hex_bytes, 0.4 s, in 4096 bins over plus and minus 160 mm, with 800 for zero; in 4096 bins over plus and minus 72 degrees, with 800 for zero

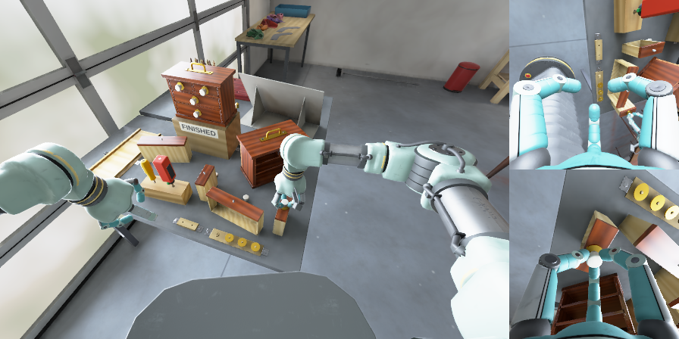R 104 584 390, -3 100 1, -91 -3 42, 17, tips 0 -16 145, 14 8 145, -14 8 145. L -290 461 279, 12 95 29, -13 -28 95, 43, tips 0 30 133, 25 -15 132, -26 -15 133. Base. Head -4 47. Camera 1511, 0 73 68, 100 0 0

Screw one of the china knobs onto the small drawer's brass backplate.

8088078017FE7FED31DB5800800800800800800800800800800800800800800800B23800800800800800800800800800800800800800800
